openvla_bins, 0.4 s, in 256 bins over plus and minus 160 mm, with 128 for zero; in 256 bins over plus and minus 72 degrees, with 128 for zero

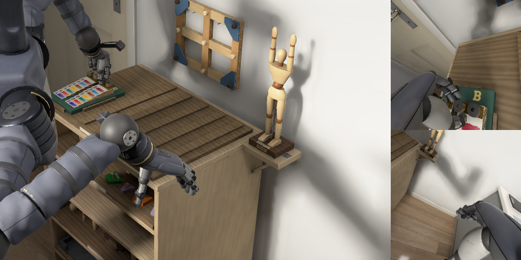R -71 136 1395, -3 85 53, 84 -26 48, 96, tips 15 -12 123, 21 106 124, 4 106 125, -13 107 122, -28 104 102. L -316 -176 2226, -4 85 52, -13 52 -85, 28, tips 15 -25 124, 24 -68 126, 6 -69 125, -10 -40 66, -22 -39 59. Base. Camera 1109, 4 -85 -53

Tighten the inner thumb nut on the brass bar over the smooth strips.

128 128 128 128 128 128 255 128 128 128 128 128 128 128 128 128 128 128 128 128 128 128 128 128 128 128 129 128 35 128 125 128 128 133 128 128 131 128 128 128 128 128 128 128 128 128 128
